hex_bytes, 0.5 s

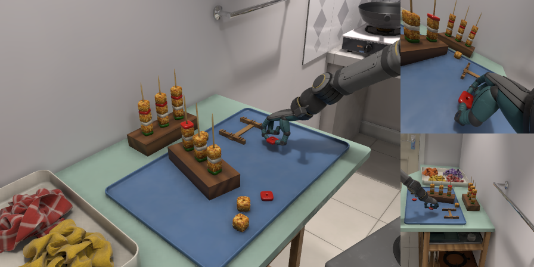R 173 551 858, -26 94 -22, -64 0 77, 13, tips 15 20 91, 14 56 92, 5 36 55. Base. Camera 578, -2 51 86, 100 5 0

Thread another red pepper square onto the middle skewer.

C7A92658980480688CDF58007F480780080D80780080A803800800800
